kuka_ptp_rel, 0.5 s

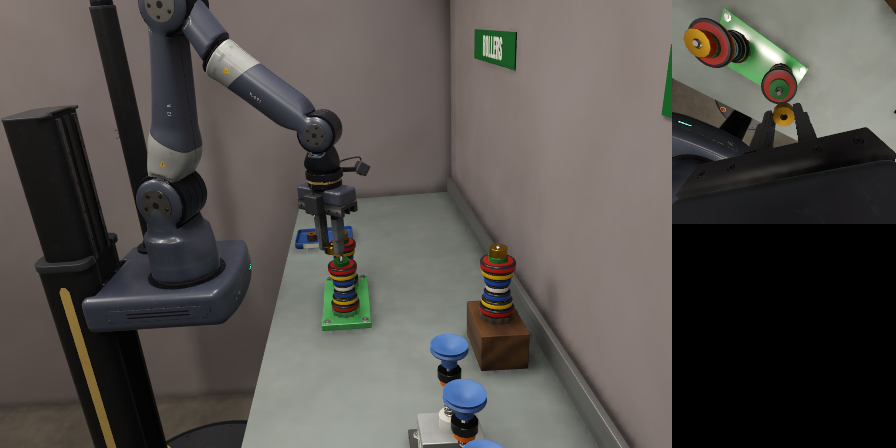R joints 13 18 110 0 51 117, 381 -76 174, 0 0 -100, 76 -65 0, 29. Torso joints 520. Base. Camera 443 -1019 580, -5 93 -36, 100 2 -9

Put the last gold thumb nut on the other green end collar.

PTP_REL {A1 -1.88, A2 0.83, A3 -1.12, A4 -0.01, A5 0.30, A6 1.89}
GRIP(20.6)
